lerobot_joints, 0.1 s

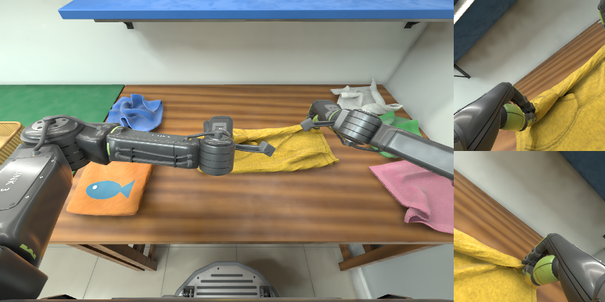R joints 63 62 -75 111 -155 53 -113, 567 -275 38, 34 0 -94, 94 0 34, 0, tips 15 38 124, 22 50 126, 4 47 126, -13 47 121, -28 49 109. L joints 76 20 -93 117 18 -96 96, 485 3 50, 35 0 -94, -94 -1 -35, 0, tips 15 -41 125, 22 -52 126, 6 -51 125, -13 -47 122, -27 -48 109. Torso joints 304. Base. Head 0 52. Camera 98 -2 487, 62 0 -78, 0 -100 0
{"right_j1.pos": 62.8, "right_j2.pos": 62.3, "right_j3.pos": -74.5, "right_j4.pos": 110.8, "right_j5.pos": -155.5, "right_j6.pos": 52.7, "right_j7.pos": -112.9, "right_grip.pos": 0, "right_thumb_x.pos": 14.9, "right_thumb_y.pos": 37.7, "right_thumb_z.pos": 124.1, "right_index_x.pos": 21.9, "right_index_y.pos": 49.8, "right_index_z.pos": 125.5, "right_middle_x.pos": 4.3, "right_middle_y.pos": 47.2, "right_middle_z.pos": 125.6, "right_ring_x.pos": -12.9, "right_ring_y.pos": 46.6, "right_ring_z.pos": 121.5, "right_little_x.pos": -28.0, "right_little_y.pos": 49.1, "right_little_z.pos": 109.3, "left_j1.pos": 76.1, "left_j2.pos": 20.4, "left_j3.pos": -93.2, "left_j4.pos": 117.1, "left_j5.pos": 17.5, "left_j6.pos": -95.8, "left_j7.pos": 95.8, "left_grip.pos": 0, "left_thumb_x.pos": 14.8, "left_thumb_y.pos": -40.6, "left_thumb_z.pos": 124.6, "left_index_x.pos": 21.9, "left_index_y.pos": -52.5, "left_index_z.pos": 126.3, "left_middle_x.pos": 6.0, "left_middle_y.pos": -50.6, "left_middle_z.pos": 125.3, "left_ring_x.pos": -12.6, "left_ring_y.pos": -47.0, "left_ring_z.pos": 122.0, "left_little_x.pos": -27.2, "left_little_y.pos": -48.4, "left_little_z.pos": 109.3, "t1.pos": 304.5, "forward.pos": 0.0, "left.pos": 0.0, "turn_left.pos": 0.0, "pan.pos": -0.1, "tilt.pos": 51.5}

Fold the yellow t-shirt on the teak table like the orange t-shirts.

{"right_j1.pos": 62.5, "right_j2.pos": 62.4, "right_j3.pos": -74.6, "right_j4.pos": 111.0, "right_j5.pos": -155.8, "right_j6.pos": 52.7, "right_j7.pos": -112.7, "right_grip.pos": 0, "right_thumb_x.pos": 20.4, "right_thumb_y.pos": 77.5, "right_thumb_z.pos": 101.9, "right_index_x.pos": 17.7, "right_index_y.pos": 24.7, "right_index_z.pos": 112.5, "right_middle_x.pos": 5.1, "right_middle_y.pos": 35.1, "right_middle_z.pos": 118.8, "right_ring_x.pos": -12.9, "right_ring_y.pos": 46.5, "right_ring_z.pos": 121.5, "right_little_x.pos": -27.8, "right_little_y.pos": 49.7, "right_little_z.pos": 109.3, "left_j1.pos": 75.4, "left_j2.pos": 20.4, "left_j3.pos": -93.7, "left_j4.pos": 117.3, "left_j5.pos": 16.7, "left_j6.pos": -95.9, "left_j7.pos": 96.1, "left_grip.pos": 0, "left_thumb_x.pos": 21.3, "left_thumb_y.pos": -82.3, "left_thumb_z.pos": 100.1, "left_index_x.pos": 18.2, "left_index_y.pos": -26.3, "left_index_z.pos": 113.2, "left_middle_x.pos": 5.0, "left_middle_y.pos": -39.1, "left_middle_z.pos": 118.9, "left_ring_x.pos": -12.6, "left_ring_y.pos": -47.0, "left_ring_z.pos": 122.0, "left_little_x.pos": -27.1, "left_little_y.pos": -48.4, "left_little_z.pos": 109.3, "t1.pos": 304.5, "forward.pos": 0.0, "left.pos": 0.0, "turn_left.pos": 0.0, "pan.pos": 0.1, "tilt.pos": 51.5}
